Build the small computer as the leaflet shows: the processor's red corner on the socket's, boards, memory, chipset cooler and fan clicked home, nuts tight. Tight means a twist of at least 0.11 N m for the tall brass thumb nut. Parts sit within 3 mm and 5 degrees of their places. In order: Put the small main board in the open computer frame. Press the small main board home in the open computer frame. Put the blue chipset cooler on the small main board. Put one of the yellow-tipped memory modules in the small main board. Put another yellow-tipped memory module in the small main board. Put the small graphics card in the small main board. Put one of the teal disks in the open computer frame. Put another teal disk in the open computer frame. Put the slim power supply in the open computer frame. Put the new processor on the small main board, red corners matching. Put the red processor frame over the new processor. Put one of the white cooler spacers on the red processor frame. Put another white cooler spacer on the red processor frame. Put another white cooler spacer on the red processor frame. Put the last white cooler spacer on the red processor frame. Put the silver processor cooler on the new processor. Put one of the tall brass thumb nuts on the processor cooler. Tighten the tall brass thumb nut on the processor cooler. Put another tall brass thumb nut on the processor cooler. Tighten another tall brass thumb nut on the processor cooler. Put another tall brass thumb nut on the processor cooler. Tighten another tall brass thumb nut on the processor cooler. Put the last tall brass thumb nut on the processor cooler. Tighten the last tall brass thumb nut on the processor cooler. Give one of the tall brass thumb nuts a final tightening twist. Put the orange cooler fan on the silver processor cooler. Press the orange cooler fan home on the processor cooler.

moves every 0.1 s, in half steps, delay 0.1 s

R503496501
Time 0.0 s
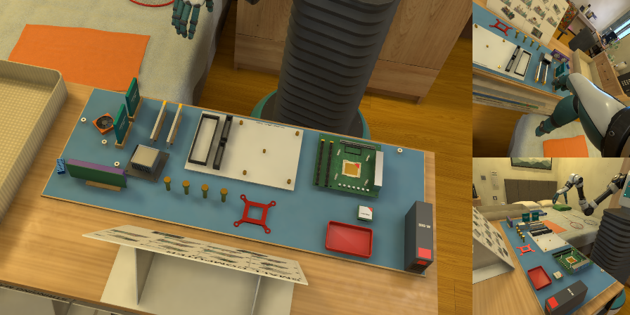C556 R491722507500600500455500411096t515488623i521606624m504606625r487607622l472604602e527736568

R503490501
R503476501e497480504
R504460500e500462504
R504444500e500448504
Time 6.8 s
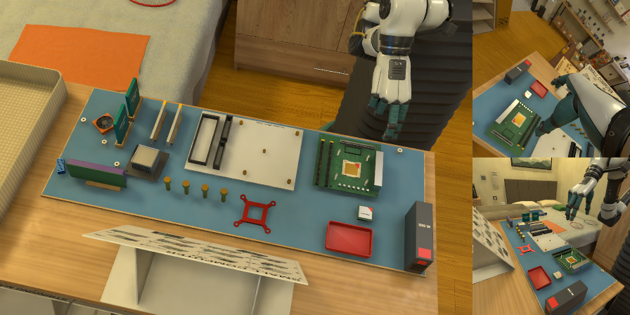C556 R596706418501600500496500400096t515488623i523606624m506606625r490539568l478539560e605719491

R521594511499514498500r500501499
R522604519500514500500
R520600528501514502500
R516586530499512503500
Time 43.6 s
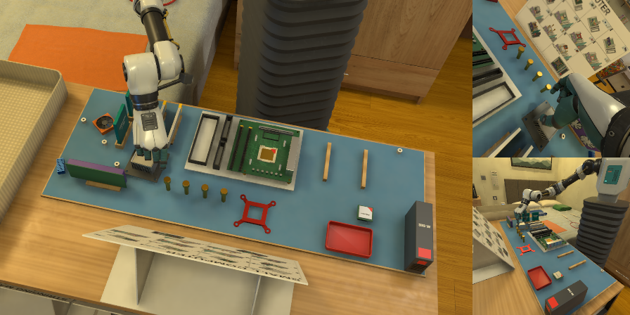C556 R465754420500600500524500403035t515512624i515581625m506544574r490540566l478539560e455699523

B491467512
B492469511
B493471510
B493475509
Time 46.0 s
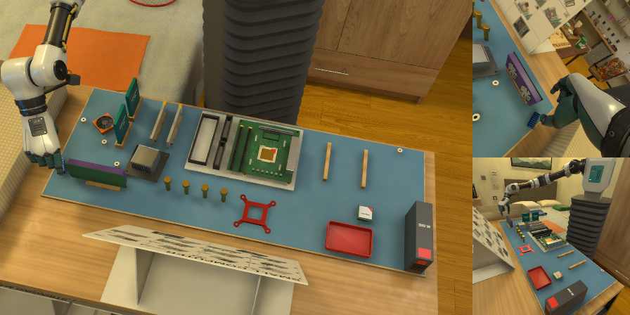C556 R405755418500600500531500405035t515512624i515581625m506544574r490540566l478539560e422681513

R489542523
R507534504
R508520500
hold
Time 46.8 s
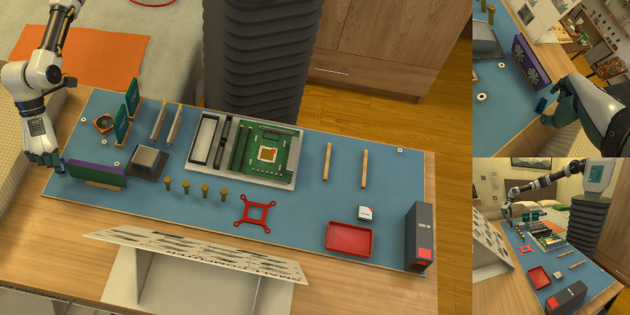C556 R404762421500600500531500405035t515512624i515581625m506544574r490540566l478539560e424686513

hold
hold
hold
R503494503
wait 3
R505518503500506502500
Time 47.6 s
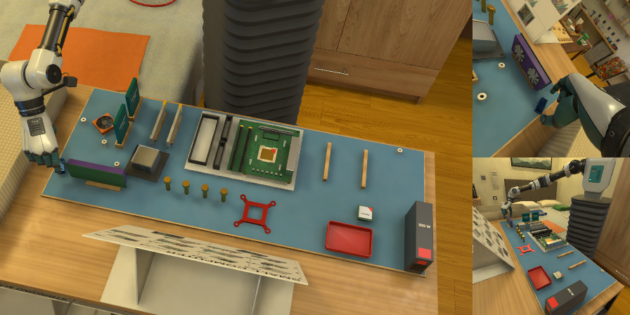C556 R404762421500600500531500405035t515512624i515581625m506544574r490540566l478539560e424685513

R507536504500510502500
R508536506500510500500
R505518505500508500500
R505506503
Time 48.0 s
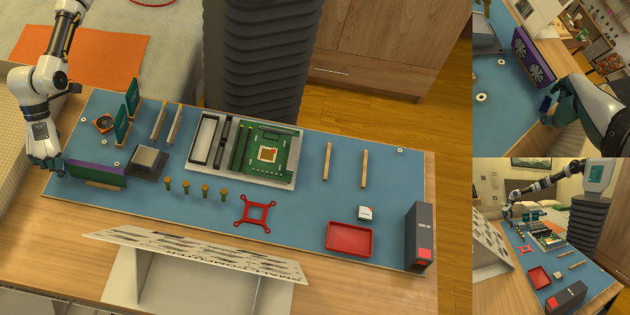C556 R404768422500600500526500403035t515512624i515581625m506544574r490540566l478539560e427691513

hold
R502496501
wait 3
Rt500505500i500495500
hold
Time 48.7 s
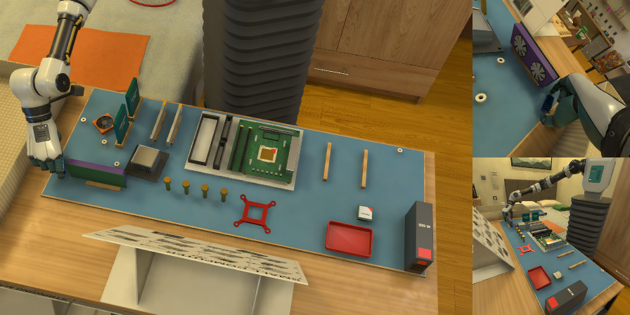C556 R404769422500600500525500403035t515512624i515581625m506544574r490540566l478539560e427691513

Rt500505500i500495500
Rt500504500i500495500
Rt500504500i500495500
Rt500504500i500495500
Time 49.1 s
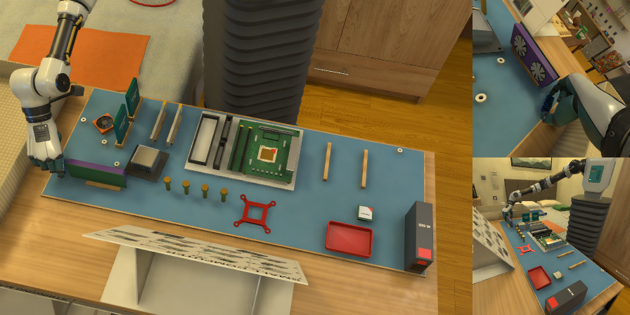C556 R404769422500600500525500403026t515518624i515574625m506544574r490540566l478539560e427691513

Rt500504500i500495500
Rt500502500i500497500
Rt500510498i501490498m500500498r500500498l501500498
Rt501517496i502483495m500500497r500500497l501500497
R502488501t501520495i502480494m500500497r500500497
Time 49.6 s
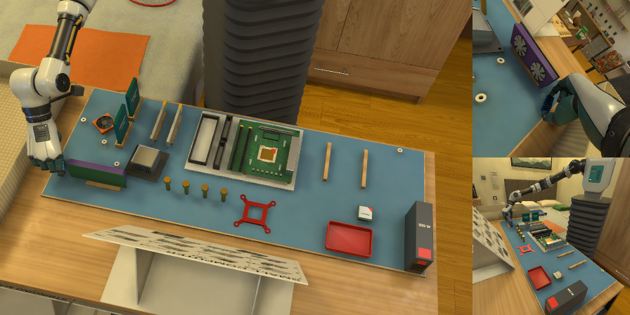C556 R404769422500600500525500403021t515521624i515571625m506544573r490540564l479539558e427691513

R502478501t501521495i502480494m500500497r500500497l501500497
R503476503m500500497r500500497
R503484503t502521495i503480495m500500497r500500497l500500498
Rm500500497r500500497l500500498
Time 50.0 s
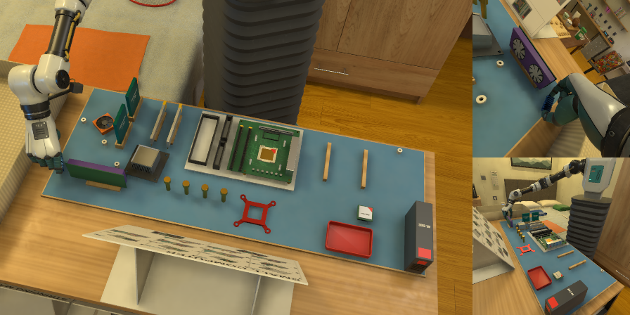C556 R404766422500600500525500403021t515521624i515570625m506544569r490540561l479539555e425688514

hold
Rm500500497r500501497l500501498
R505492503
R505474503m500500497l500501498
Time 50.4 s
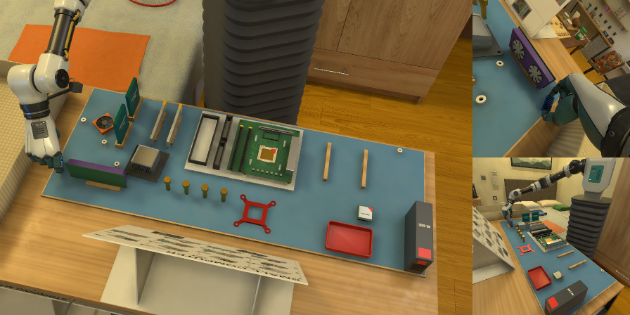C556 R404766422500600500525500403021t515521624i515570625m506544565r490541558l479540553e425688514

R502452501
R502424501m500501498r499501499l500501499
R512412499500496500500
R549430490500482500500
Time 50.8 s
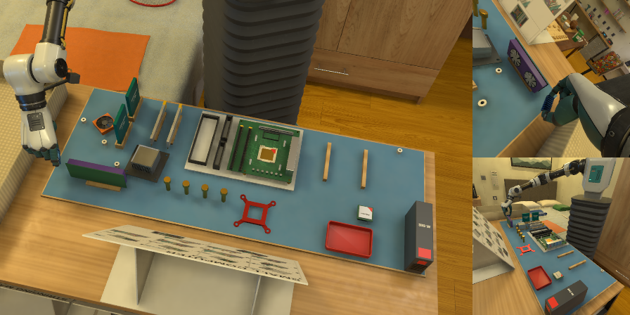C556 R406751421499600500527500404021t515521624i515570625m506545563r490542556l478541551e419672515

R587462479500470500500r500502499l500501499
R609484474500462498500
R611490473500462500500
R611494475500460500500
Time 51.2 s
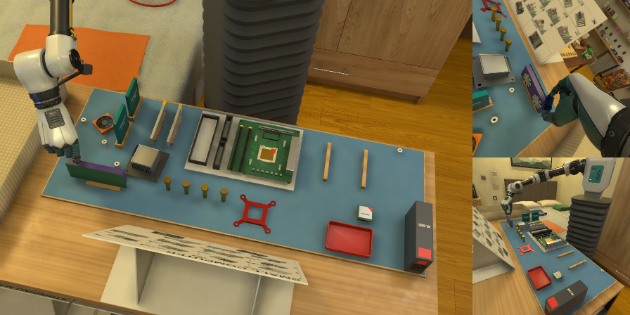C556 R424749417500600500548500412021t515521624i515570625m506545563r490543556l478542551e421677513

R612494479500460500500
R613496483500460498500
R612496487500462498500
R611498492500462498500
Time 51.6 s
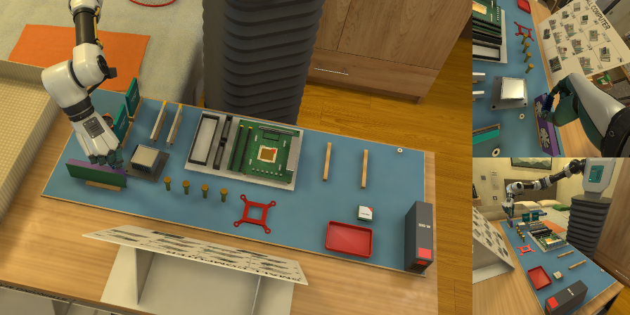C556 R447748413500600500570500429021t515521624i515570625m506545563r490543556l478542551e430693508

R612498495500462500500
R614500501502462500500
R615500507502462500500
R612500512500462500500
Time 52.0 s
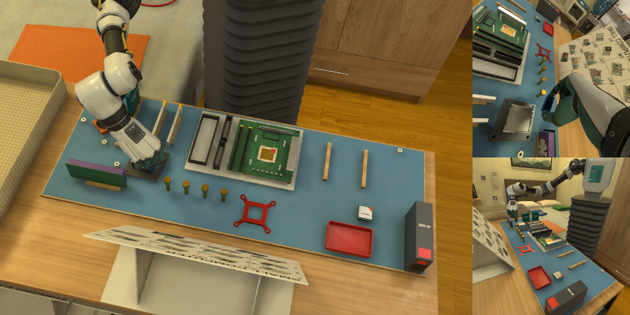C556 R470749413501600501587500451021t515521624i515570625m506545563r490543556l478542551e444705501

R613500516500462500500
R612500520500462500500
R611502525500464500500
R611502526500464500500
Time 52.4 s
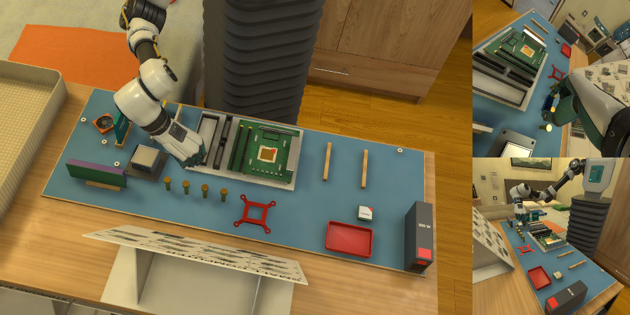C556 R492750417500600501597500476021t515521624i515570625m506545563r490543556l478542551e460714497

R610504529502464500500
R608504531502466500500
R607506534502466500500
R603508533500468498500
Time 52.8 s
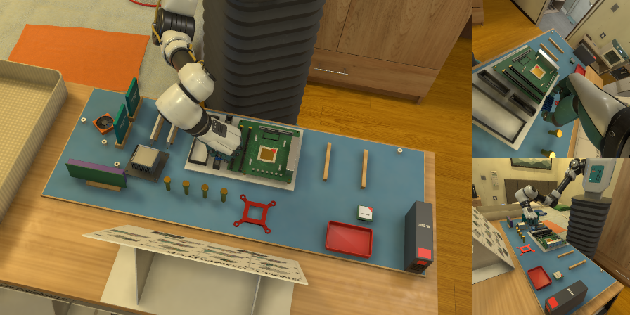C556 R514752423500600501600500500021t515521624i515570625m506545563r490543556l478542551e480720495

R588510530500472500500
R557508521500482500500
R530504511500490500500
hold
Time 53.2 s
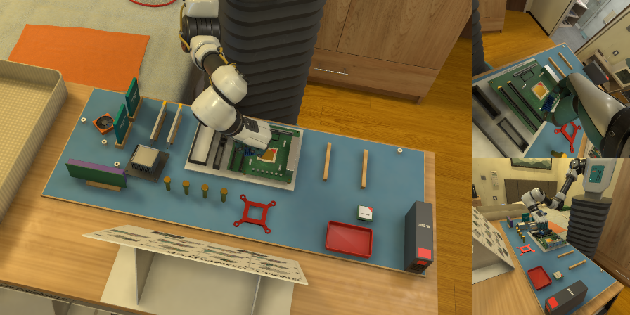C556 R527754427500600501599499515021t515521624i515570625m506545563r490543556l478542551e493722496

R503500503
hold
hold
hold
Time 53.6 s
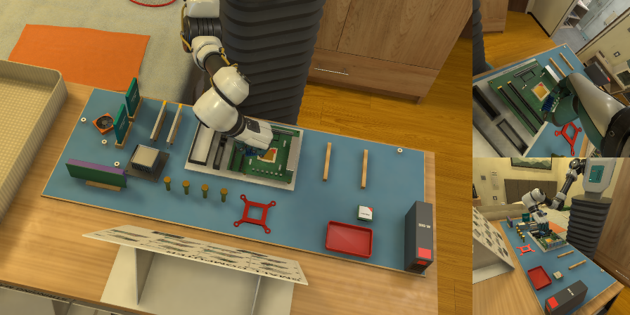C556 R528754427501600502599499515021t515521624i515570625m506545563r490543556l478542551e493722496

hold
R500496502
R499496502
hold
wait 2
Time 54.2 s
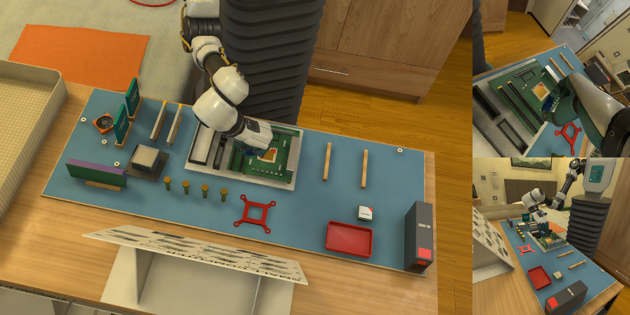C556 R527754427501600502599499515021t515521624i515570625m506545563r490543556l478542551e493722496

B500503498
B499511491
B499523481
B499535472
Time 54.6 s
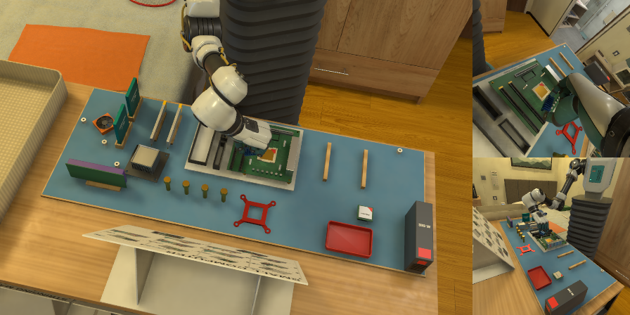C556 R527754429501600502599499512021t515521624i515570625m506545563r490543556l478542551e496722499

B499545464
R507496504 B498553458
B499557455
B499559453
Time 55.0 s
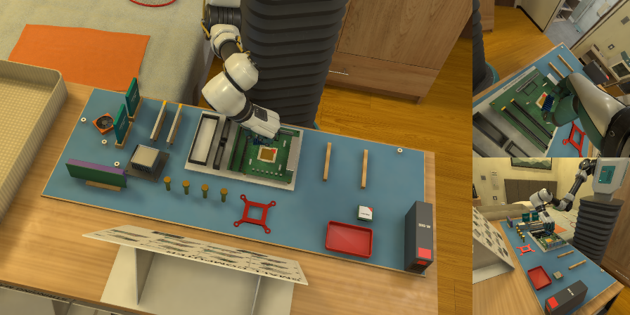C556 R534754438501600501600499500021t515521624i515570625m506545563r490543556l478542551e511722511

B499556454
B499552458
B499546463
B499537470
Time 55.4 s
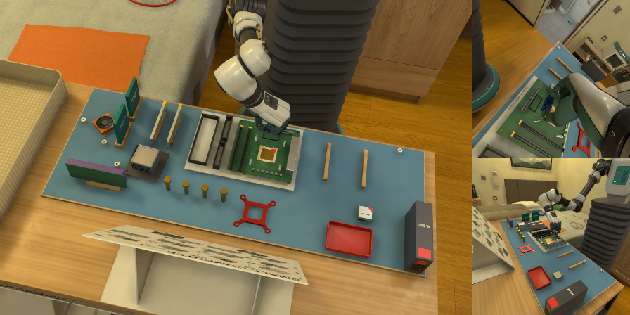C556 R541754446501600501599499487021t515521624i515570625m506545563r490543556l478542551e526722521

B499526479
B499513489
hold
hold
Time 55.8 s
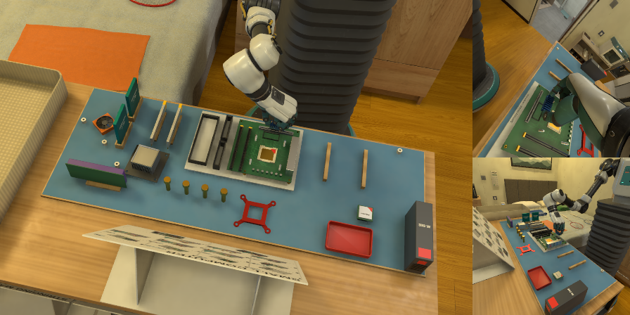C556 R544754448501600501599500483021t515521624i515570625m506545563r490543556l478542551e531722524

hold
hold
hold
hold
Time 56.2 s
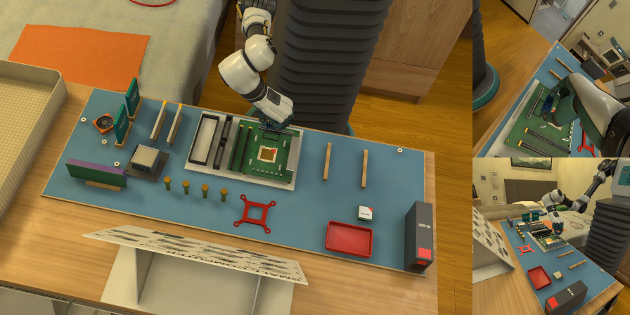C556 R542754448501600501599499483021t515521624i515570625m506545563r490543556l478542551e531722524

hold
hold
R498500501
R494510501
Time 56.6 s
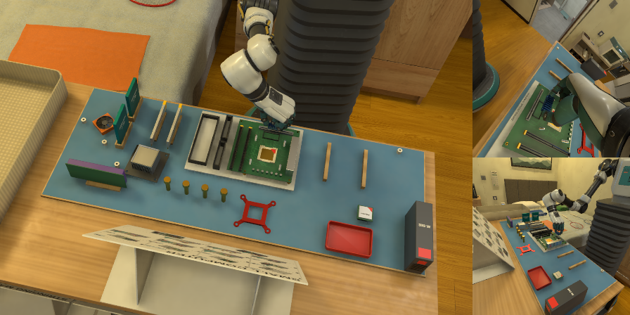C556 R543754448501600501599499483021t515521624i515570625m506545563r490543556l478542551e531722524

R491522501500502500500
R491526501
R497522502
R499516503
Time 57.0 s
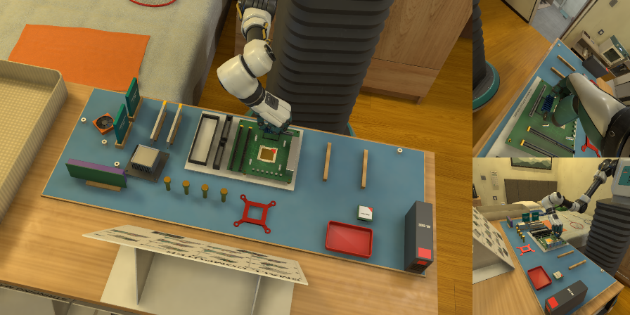C556 R541759448501600502598499483021t515521624i515570625m506545563r490543556l478542551e530722525

R501508502
R503502501
hold
hold
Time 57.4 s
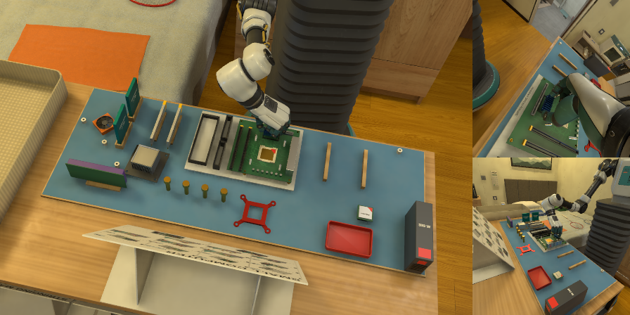C556 R541761448501600501598499483021t515521624i515570625m506545563r490543556l478542551e531723525

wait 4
R504498502501502502500
hold
R506502501
R504504502
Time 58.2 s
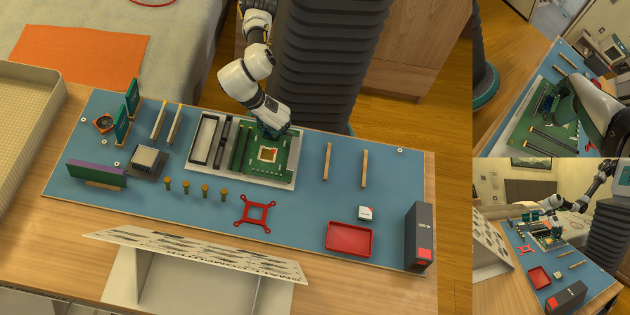C556 R541762448501600502598500482021t515521624i515570625m506545563r490543556l478542551e531723525

R504506502
R501506502500502500500
R501508502
R501506502
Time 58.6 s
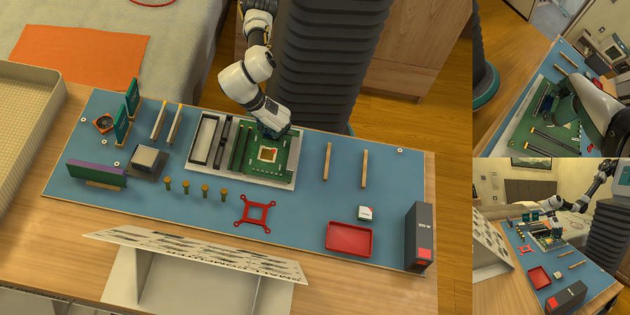C556 R541764448501600502598500481021t515521624i515570625m506545563r490543556l478542551e532723525

R504504502
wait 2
R501500502
hold
R501502502t502526493i503476493l500500501
R501504502t504539485i506463484m500500501r500500501
R501508502t505544481i507458480
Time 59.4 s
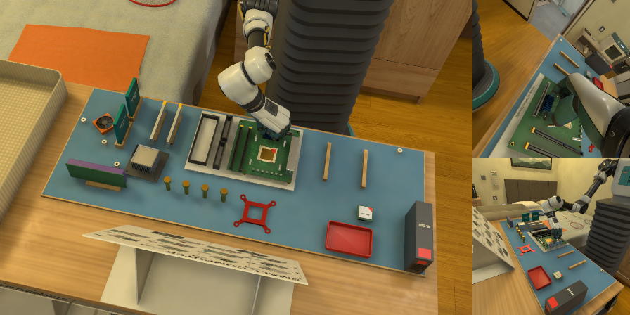C556 R541764448501600502598500481021t515522624i515570625m506545563r490543556l478542551e532723525

R501512502t505545480i508457479
R502516503m500500499r500500499
R504520502
R504524502
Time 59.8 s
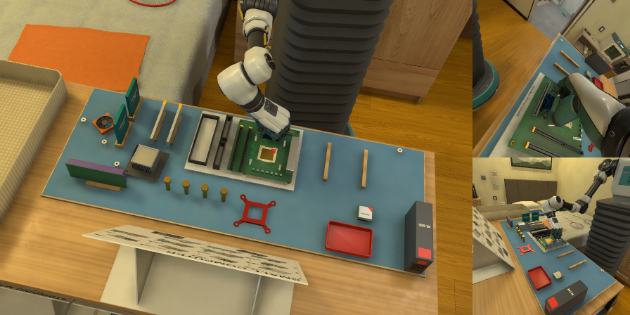C556 R541765448501600501598500481020t516523624i515571625m506545563r490543556l478542551e532723525

R504526502
R502498499
R503498501
hold
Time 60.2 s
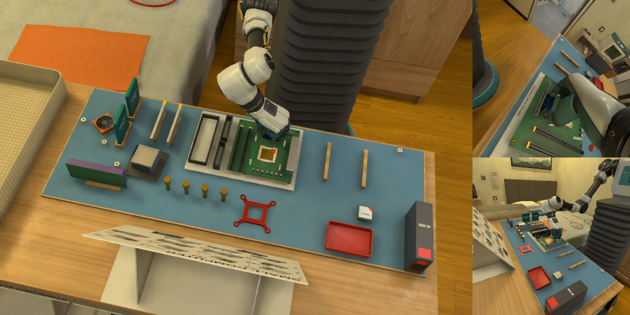C556 R541765448501600502598500481019t516523624i515570625m506545562r490543556l478542551e532723525

hold
hold
hold
R503496501
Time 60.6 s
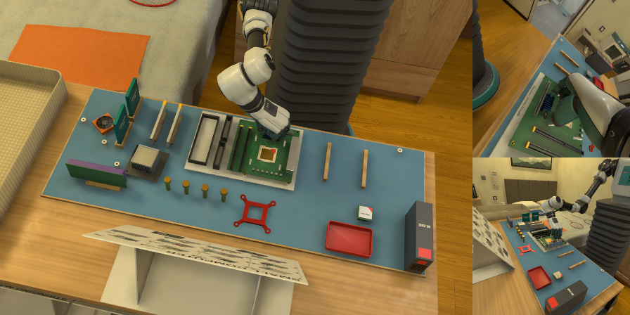C556 R541765448501600502598500481020t516523624i515570625m506545562r490543556l478542551e532723525

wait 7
Rt503534488i505465487
Rt501512497i502487497
Rt500499500i499501500
Rt499497500i498503500
Rt499496500i499505500
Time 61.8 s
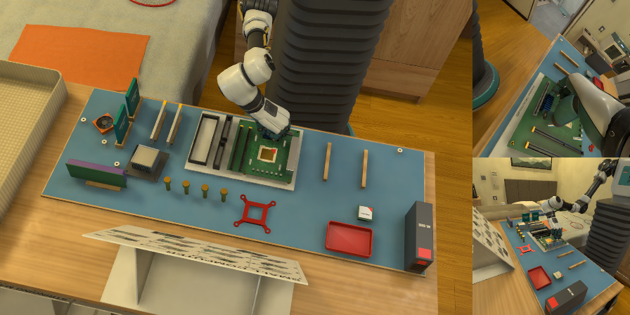C556 R541765448501600502598500481023t516520624i515572625m506545562r490543556l478542551e532723525

Rt499492500i500509500m500499505r500498504l501498503
Rt499494500i500506500m500499506l500499503
Rt500498500i500501500m500501507r500498507l501498505
Rt500501500m500500506r500500504l500500503
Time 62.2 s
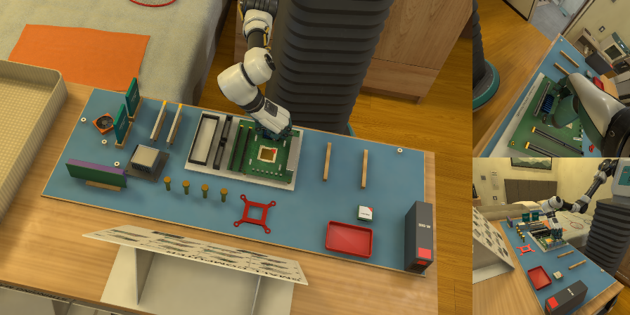C556 R541765448501600502598500481033t515514624i515580625m506544568r490541559l478541554e532723525

Rt500502500m500500505r500500504l500500503
R501494502m500499504r500500502l500500502
R502482503r500500502
R504466502r500500502
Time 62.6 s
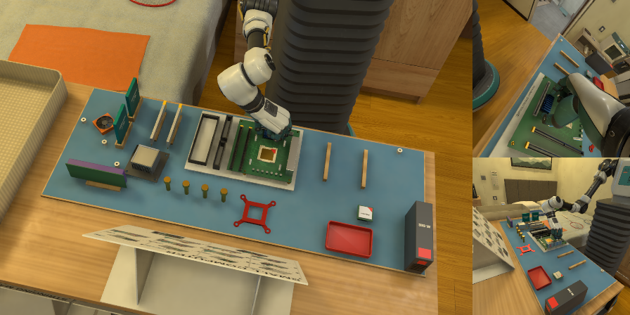C556 R541764448501600502598500481031t515515624i515578625m506544574r490541564l478540558e531723525

R504460502l501500501
R504462502r500499501
R502472503l501499501
R503482501
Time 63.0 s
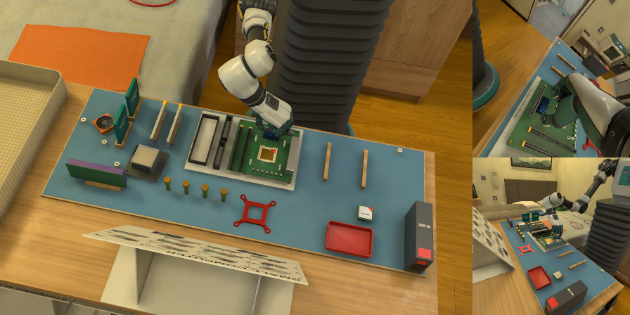C556 R541757448501600502598500481030t515515624i515578625m506543574r490540566l479540559e531723525

R503490501
hold
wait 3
Ri500501500
Rt500494501i502508501m499501511
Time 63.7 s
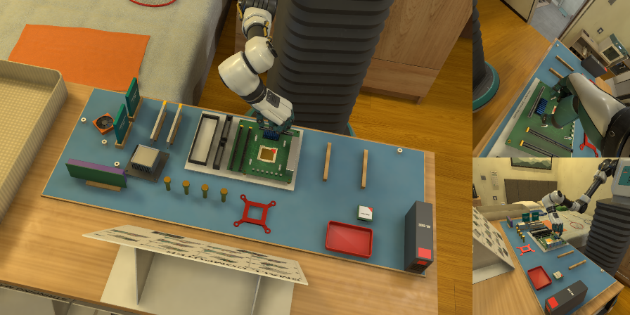C556 R541756448501600502598500481030t515515624i515578625m506543574r490540566l479539559e531722524

R501496502t500484501i505517501m499509532
Rt500477499i507523499m499538547
Rt500479498i505518498m501559537
Ri504511498m501546517
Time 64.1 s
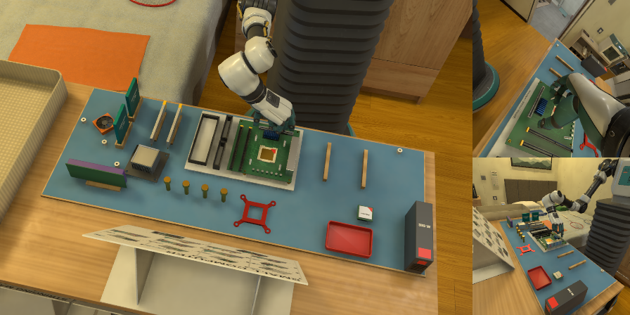C556 R541756448501600502598500481081t515493624i521602625m505577623r490540566l479539559e531722524

Rm501528502
Rm501511500
Rm500506500
hold
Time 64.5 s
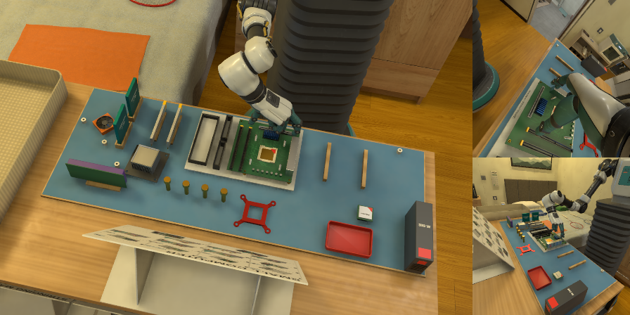C556 R541756448501600502598500481096t515488623i523606624m506606626r490540566l479539559e531722524

R495498503500508500500t500516501i500488501m500489499
R484498505500522500500
R475498506500534500500t500514500i500487500m500488500
R473496505500540500500t500511500i500489500m500487501
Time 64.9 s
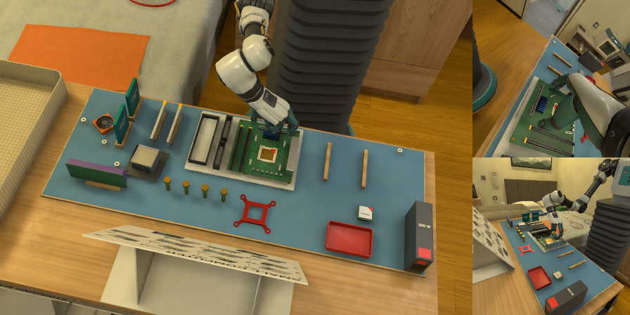C556 R537756449501600502593500464073t515505624i523592625m506593625r490540566l479539559e527724528

R473496505500540500500t500514500i500488500m500488500
R473498505500540500500t500515500i500488500m500488500
R473498505498540501500t500512500i500488500m500488500
R475498506498538501500t500509500i500488500m500488500
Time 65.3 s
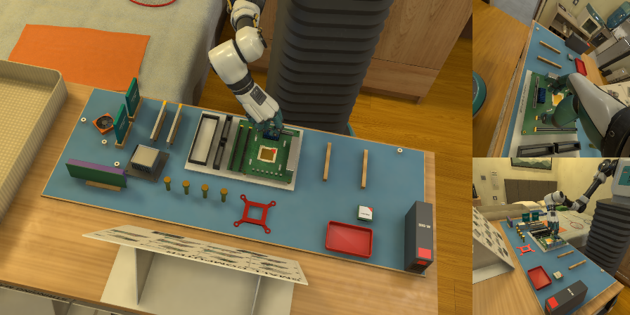C556 R532756449502600502582500442044t515520624i523578625m506579625r490540566l479539559e522725536

R474498504498540501500t500508500i500488500m500488500
R474498504500540500500t500502499i500498499m500498499
R473498505501540502500t501517495i499491498m500491497r500501498l500500498
R473498505501540502500t500503499i500498499m500497499r500501500l500501500
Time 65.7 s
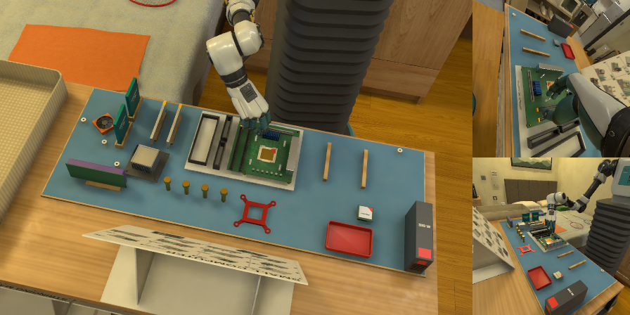C556 R526756450502600501562500422025t515528623i523568625m506569624r490540566l479539559e519727543

R474498504498540501500t502517495i499490498m500490497r500500498l500500499
R473498505498538501500t499494503i501501502m500500502r500500501l500500501
R473498505500538500500t501507499i500497500m500497500r500500499l500499500
R473498505500540500500t499491503i501504501m500503502r500500501l500500501
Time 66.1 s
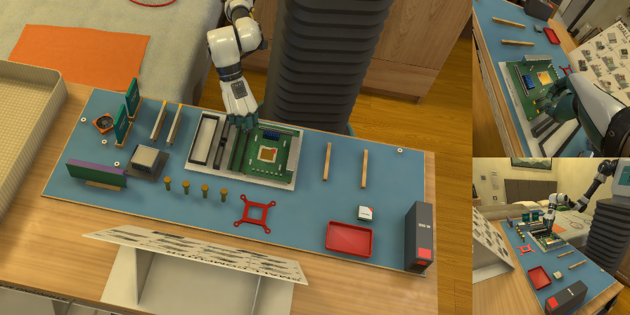C556 R520756451502600501538500408014t515535623i523563625m506563624r490540565l479539559e518728548

R474498504501540502500
R474498504501540502500t499492502
R473498502501540502500i500501501
R474498504498538501500
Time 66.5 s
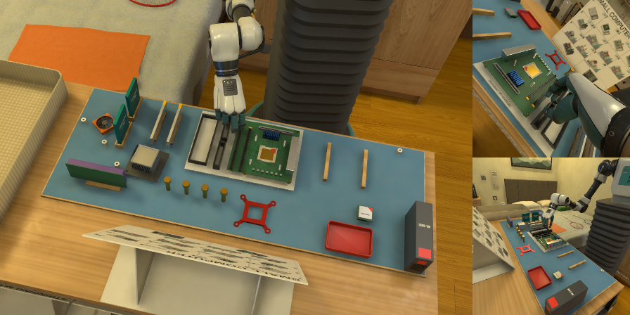C556 R514756451502600500510500401022t515529624i524566625m506565625r490540566l479539559e519729551

R474498504498538501500
R474498504501538502500
R474498504501540502500
R473498502501540502500
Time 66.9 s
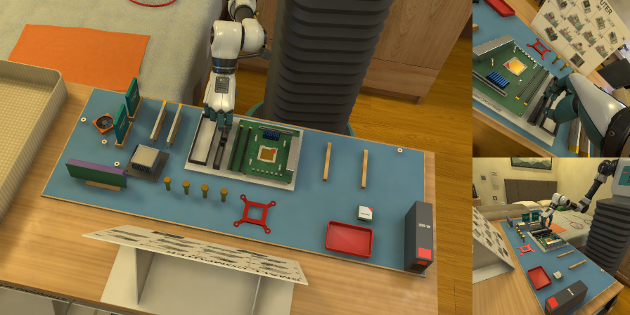C556 R508757452502600500483500402022t515528624i524566626m506565625r490540566l479539559e521730552

R472498503501540502500
R473498502500540500500
R474498504500540500500
R474498504501540502500
